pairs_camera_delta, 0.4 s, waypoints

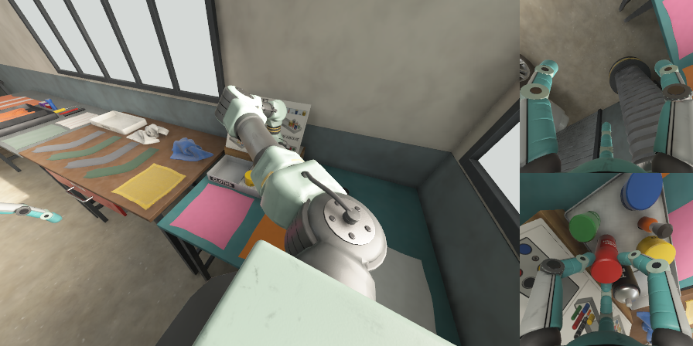R 58 -69 848, 0 74 67, -99 8 -9, 38, tips 0 -27 146, 23 13 145, -25 14 145. L -478 142 313, 0 74 67, 50 -58 64, 142, tips 0 82 147, 71 -41 147, -71 -41 147. Base. Head -60 42. Camera 665, 0 -74 -67

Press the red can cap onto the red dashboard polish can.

R: position x=+0 y=-4 z=-3 rotation rx=-0.1 ry=+0.1 rz=+0.1 grip=-15 thumb thumb_x=+0 thumb_y=+14 thumb_z=-6 index index_x=-19 index_y=-10 index_z=-8 middle middle_x=+18 middle_y=-10 middle_z=-7 | L: position x=+0 y=+0 z=+0 rotation rx=+0.1 ry=+0.0 rz=+0.0
